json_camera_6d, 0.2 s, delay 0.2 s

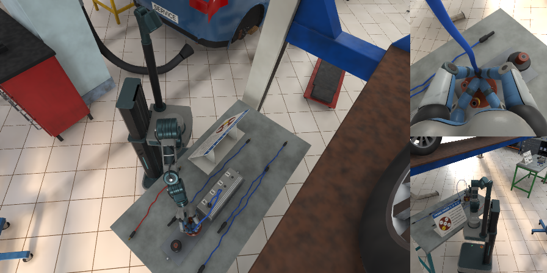R -66 476 1172, 28 90 34, -78 1 62, 12, tips 0 -21 155, 19 0 154, 0 10 150, -7 0 149. Base. Camera 1363, 4 -51 -86
{"arm": {"position": [-0.066, 0.476, 1.172], "rotation": [-0.557, 0.438, -0.705, -0.783, 0.005, 0.622], "gripper": 0.012, "thumb": [0.000, -0.021, 0.155], "index": [0.019, 0.000, 0.154], "middle": [0.000, 0.010, 0.150], "ring": [-0.007, 0.000, 0.149]}, "base": [0.000, 0.000, 0.000]}

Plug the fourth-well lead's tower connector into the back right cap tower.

{"arm": {"position": [-0.067, 0.480, 1.181], "rotation": [-0.554, 0.436, -0.709, -0.787, 0.003, 0.617], "gripper": 0.000, "thumb": [-0.001, 0.002, 0.142], "index": [-0.013, -0.004, 0.131], "middle": [0.000, -0.012, 0.133], "ring": [0.013, 0.000, 0.133]}, "base": [0.000, 0.000, 0.000]}
